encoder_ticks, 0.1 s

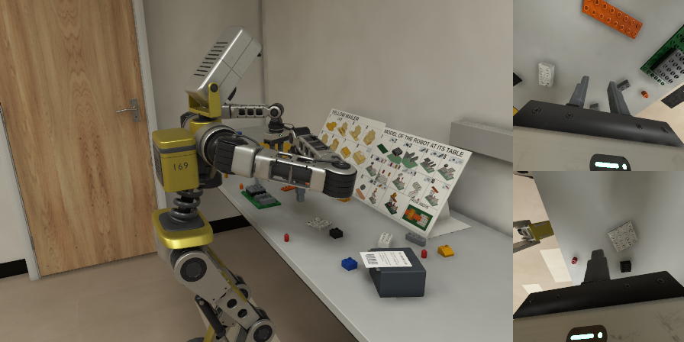R joints 76 44 -76 132 86 -100 -10, 310 -130 111, 0 0 -100, 99 11 0, 0. L joints 88 65 -88 102 88 -91 -31, 434 332 111, 0 2 -100, -93 -38 0, 35. Torso joints 368. Base. Camera -290 -1291 644, 34 89 -32, 93 -37 -4
2916,2543,1183,3547,3022,914,1935,0,3047,2793,1051,3211,3054,1008,1696,35,368,0,0,2048

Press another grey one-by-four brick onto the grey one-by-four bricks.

2916,2542,1183,3545,3023,912,1935,0,3035,2844,1054,3278,3052,1020,1615,35,368,0,0,2048
